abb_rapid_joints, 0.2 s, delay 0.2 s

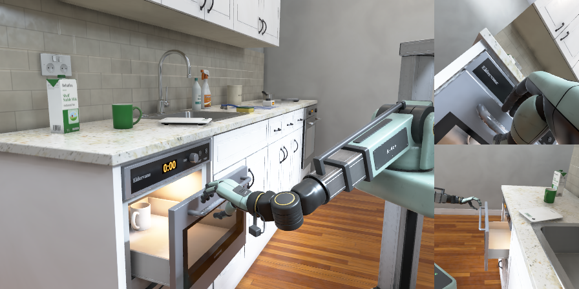R joints -12 69 52 52 -95 -73 100, 631 -90 242, 29 -74 -61, 45 -46 77, 37, tips 15 21 125, 21 72 126, 4 73 125, -12 74 122. Torso joints 466. Camera 930 775 579, -34 -93 -17, -94 34 0
MoveAbsJ [-12.5,69.2,52.0,52.0,-95.1,-72.8,99.9], vmax, fine, tool0;
g_MoveTo 37.0;
Set_thumb [15.0,20.7,124.7];
Set_index [21.0,72.5,125.9];
Set_middle [4.2,72.9,125.0];
Set_ring [-12.2,73.6,121.7];
Set_torso [466.4];

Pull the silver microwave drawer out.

MoveAbsJ [-9.6,67.3,56.2,56.2,-97.2,-69.9,102.3], vmax, fine, tool0;
g_MoveTo 25.6;
Set_thumb [15.0,26.9,124.2];
Set_index [21.0,66.5,124.9];
Set_middle [4.3,68.9,125.0];
Set_ring [-12.2,68.6,121.7];
